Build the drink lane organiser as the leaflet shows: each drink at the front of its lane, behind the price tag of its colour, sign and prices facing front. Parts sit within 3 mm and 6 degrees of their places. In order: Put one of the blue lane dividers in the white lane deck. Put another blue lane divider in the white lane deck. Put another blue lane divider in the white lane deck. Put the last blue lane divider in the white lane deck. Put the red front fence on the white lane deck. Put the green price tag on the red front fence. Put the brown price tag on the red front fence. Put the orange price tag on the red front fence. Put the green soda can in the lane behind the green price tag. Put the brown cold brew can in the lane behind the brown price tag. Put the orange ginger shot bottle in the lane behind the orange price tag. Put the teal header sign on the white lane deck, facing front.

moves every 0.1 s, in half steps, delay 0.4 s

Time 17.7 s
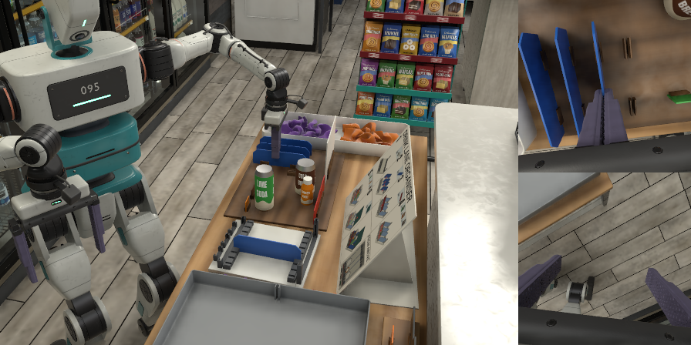C531 R405681467500600500422500437128e335635482 L512726649500600500476500403002e462645703

L498426485e504504498
L496426466500500500500e521504489
L496430448
L493442428500502500500
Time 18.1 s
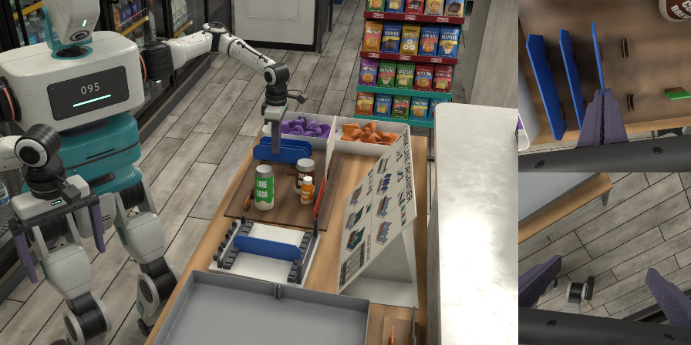C531 R405681467500600500422500437128e335635482 L512720649500600500476500403002e461645704

L491454413
L489462406499500499500
L489468400499500499500
L489470397499502499500
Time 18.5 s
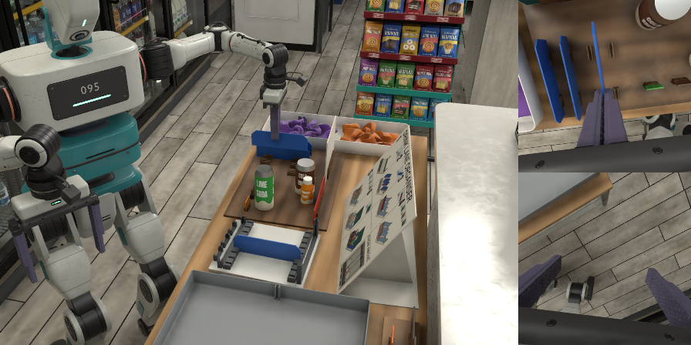C531 R405681467500600500422500437128e335635482 L511706644501600500476500403002e466645701

L487472399499502499500
L489476397
L489482397499502499500
L487490396
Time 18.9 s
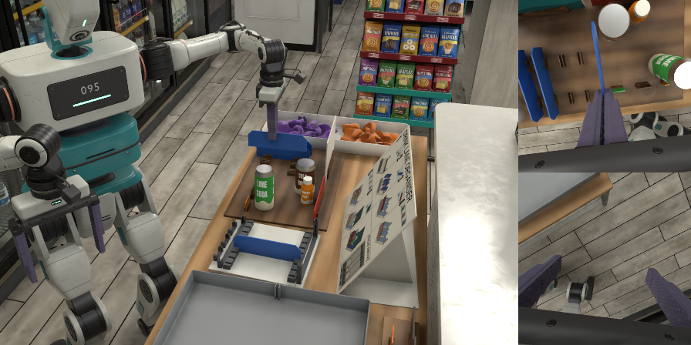C531 R405681467500600500422500437128e335635482 L509695621501600500476500403002e481641690

L488496394497502497500e540474406
L488502394
L488506394497500497500
L488516394
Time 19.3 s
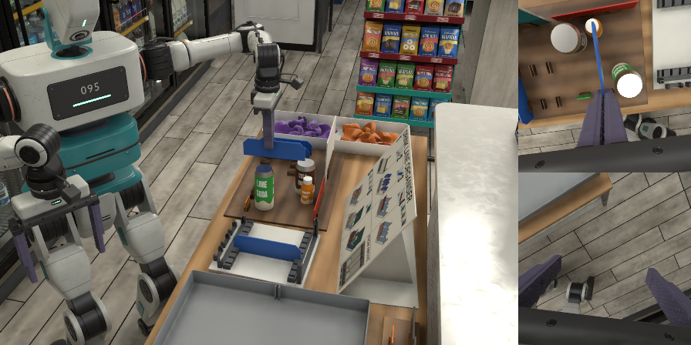C531 R405681467500600500422500437128e335635482 L506690601502600500475500403002e494636672

L489520397497502497500
L490526399
L490532399497502497500e499500404
L490536401e493504407
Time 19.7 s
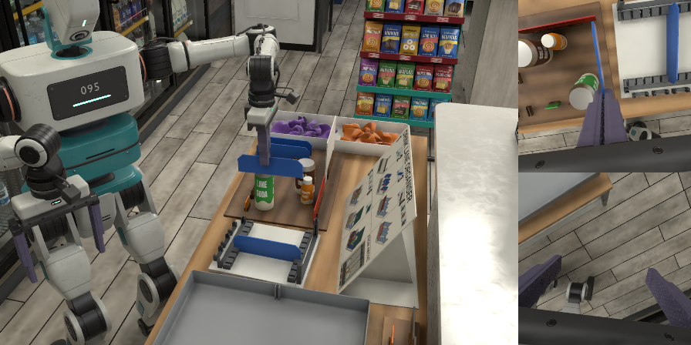C531 R405681467500600500422500437128e335635482 L503690575503600500474500403002e502631650

L490536401498502496500e486508406
L490538401
L492540403
L492548411497502497500
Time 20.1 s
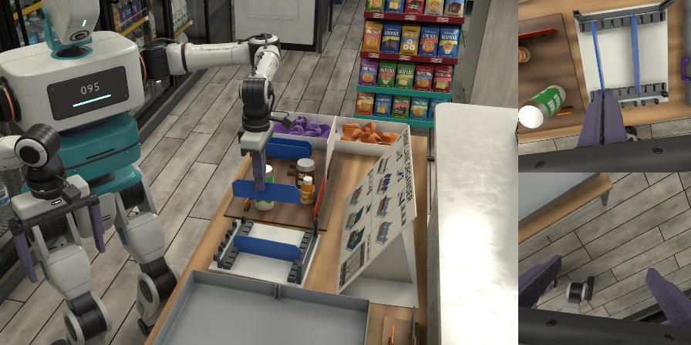C531 R405681467500600500422500437128e335635482 L500695555504600499473500404002e503631628

L495556425
L498562452
L502558480
L504536496
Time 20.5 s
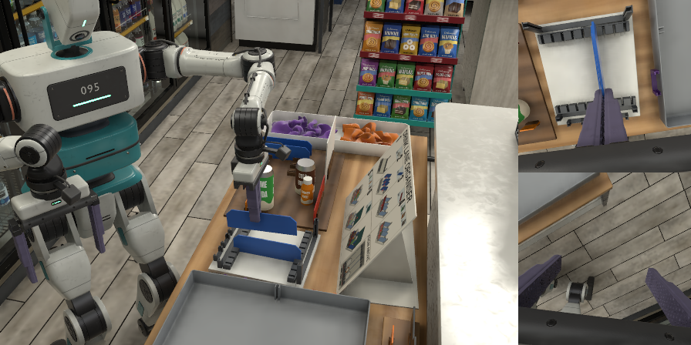C531 R405681467500600500422500437128e335635482 L497703534505600499472501404002e498634606

hold
L501500501
hold
hold
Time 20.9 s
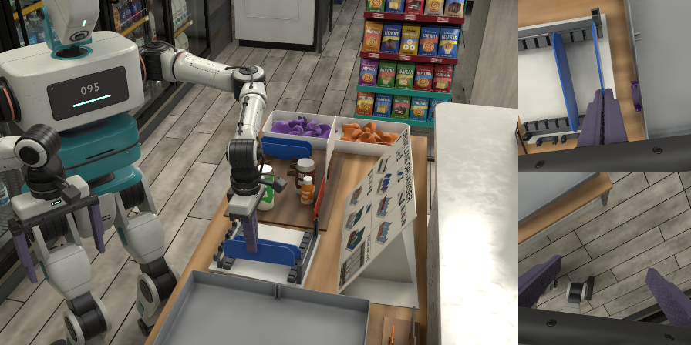C531 R405681467500600500422500437128e335635482 L495715520506600499471501404002e493641595

L501504501
L500508503
L499512501
L500512500
L497510500e498498496
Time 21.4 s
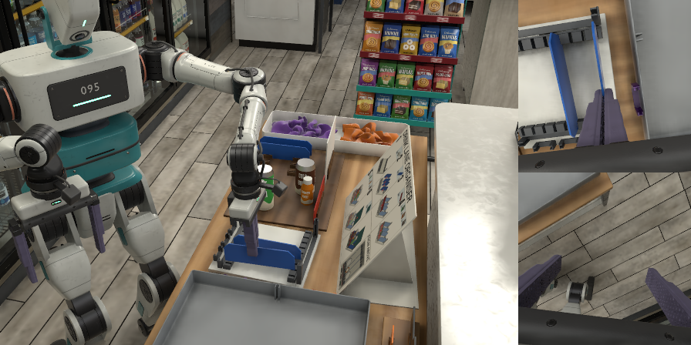C531 R405681467500600500422500437128e335635482 L495718519506600498471500404002e493641595

L496510502
L497510500
L501512501502500504500
L500510500502500507500
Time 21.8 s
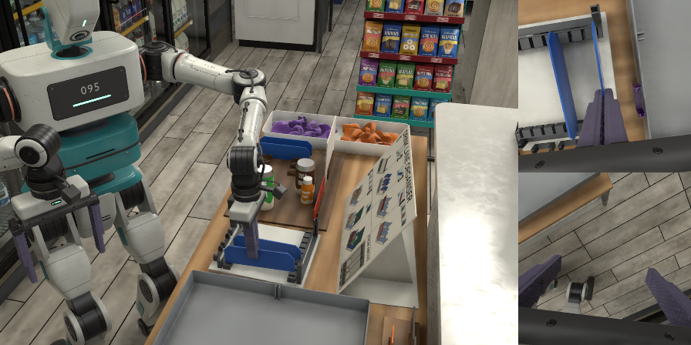C531 R405681467500600500422500437128e335635482 L496721520506600498471500404002e493643595

L500508500502500507500
L500508500502500507500
L500510500
L500510500502500504500
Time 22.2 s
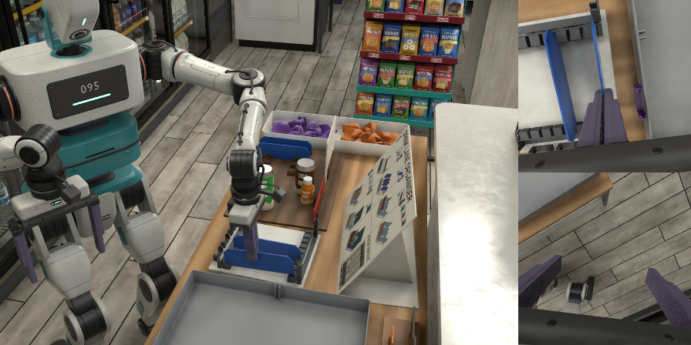C531 R405681467500600500422500437128e334635482 L495723520505600498471500404002e493643595

hold
L500500500500500500500
hold
L500500500500500500514
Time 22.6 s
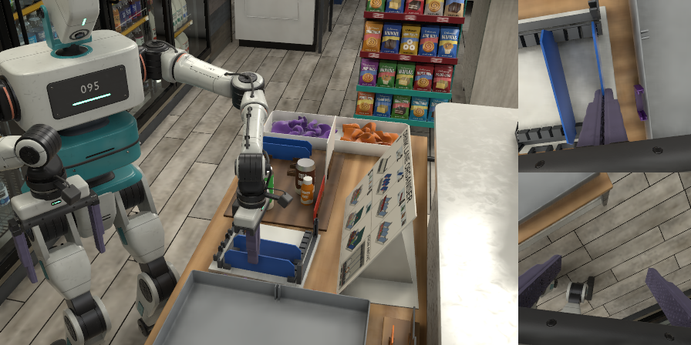C531 R405681467500600500422500437128e334635482 L496725520501600499471500404002e492645594

L500500500500500500511
hold
hold
hold
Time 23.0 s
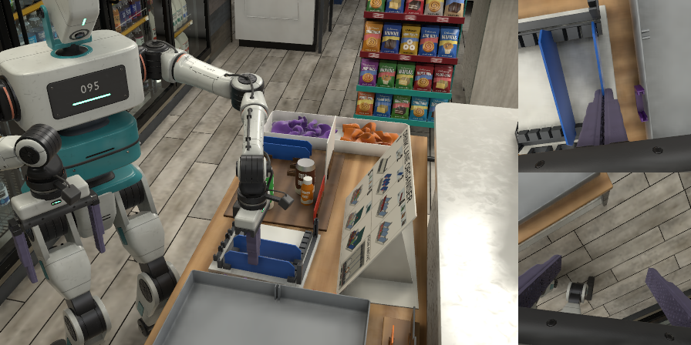C531 R405681467500600500422500437128e334635482 L496725520500600500471500404002e492645594

hold
hold
L501482501
L501452501
L508438521
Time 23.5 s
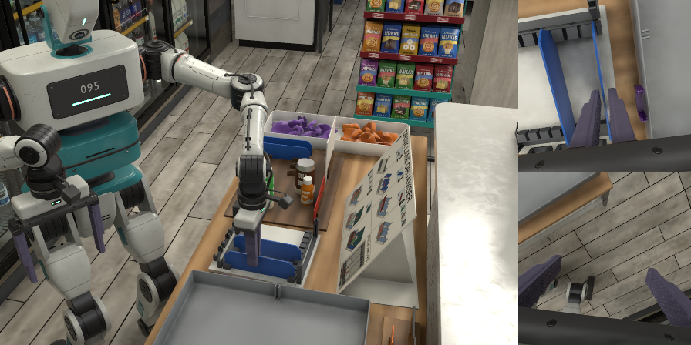C531 R405681467500600500422500437128e334635482 L496725520500600500471500404013e492645594

L516446553500500500504
L527466580e539476579
L534482596501498501500e534482591
L536492603e530490598
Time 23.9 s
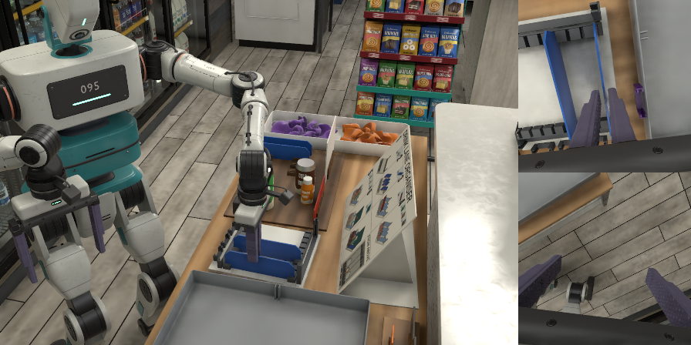C531 R405681467500600500422500437128e335635482 L496722520500600500471500404013e493643595

L536494603501500501506
L536494603
L534496605501498501497
L531496605
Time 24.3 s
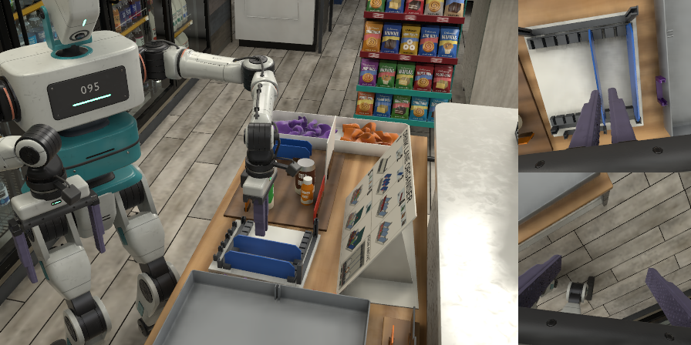C531 R405681467500600500422500437128e335635482 L502712536500600499472500404013e500638611

L527494606
L524494607
L522494607501498501503
L516494607
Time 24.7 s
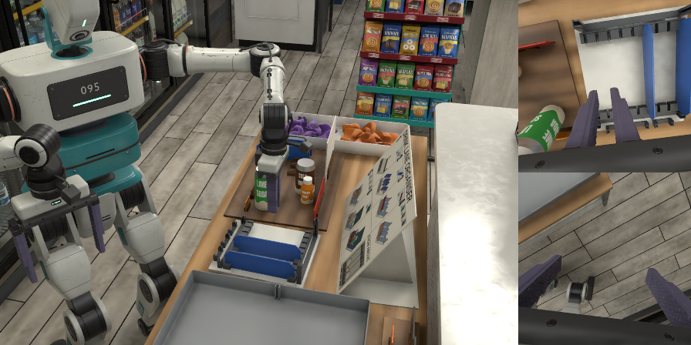C531 R405681467500600500422500437128e335635482 L510711558500600499473499404019e504637634

L512494608
L509494609
L506494609503498500496
L502494608
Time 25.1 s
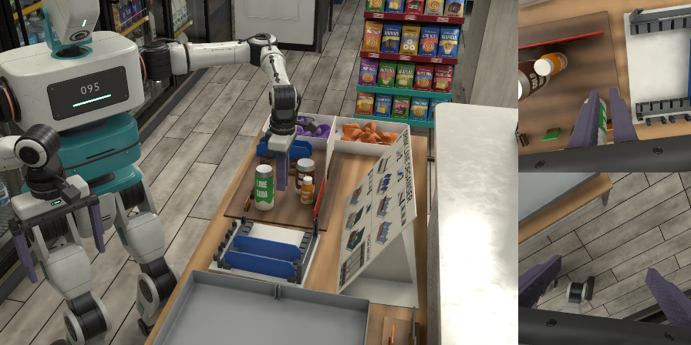C531 R405681467500600500422500437128e335635482 L515709582500600499473499404016e501638656

L498494609
Re501500499 L495494609500498500506e431512575
L492494609e426518568
L492494607
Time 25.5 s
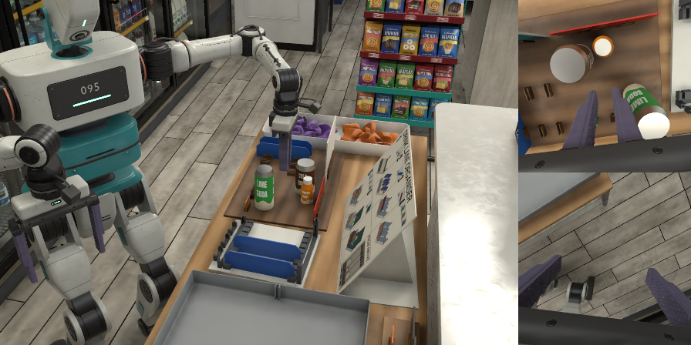C531 R405681467500600500422500437128e335635482 L518708606500600500474500403022e492638677

L490496608
L489500607501498501500
L489506604501498501505
L494522581e449508523
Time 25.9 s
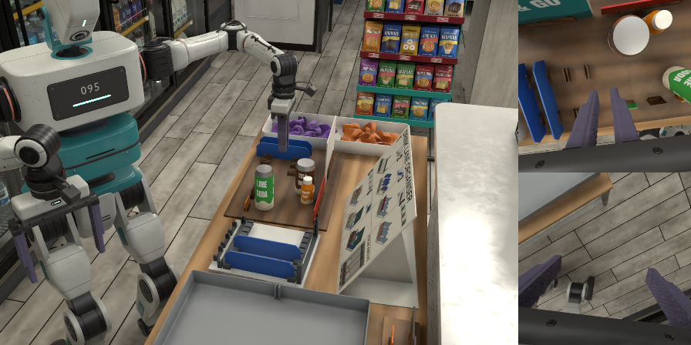C531 R405681467500600500422500437128e335635482 L517706630501600499475499403018e476641694

L498544547503500500497
L499542518
L500520506
hold
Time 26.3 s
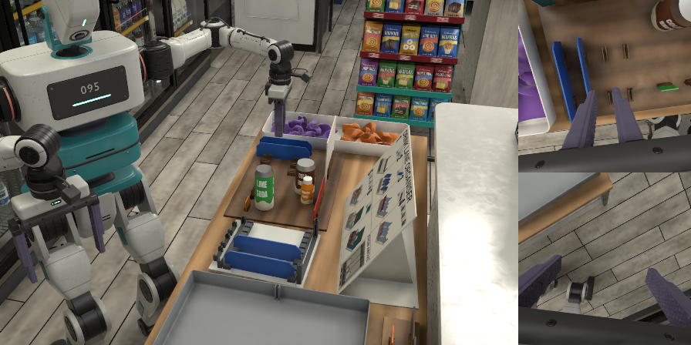C531 R405681467500600500422500437128e335635482 L515706654500600499476499403023e459642705

L500500500
hold
hold
L500526500
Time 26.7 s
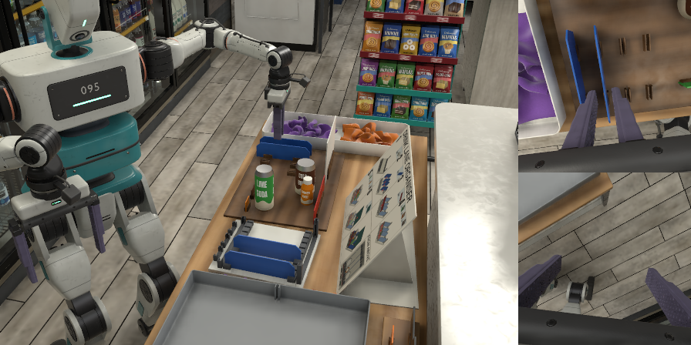C531 R405681467500600500422500437128e335635482 L515714660500600500476500403023e456643707

L501550499
L501556499
L500550500e506508497
L499530501
hold
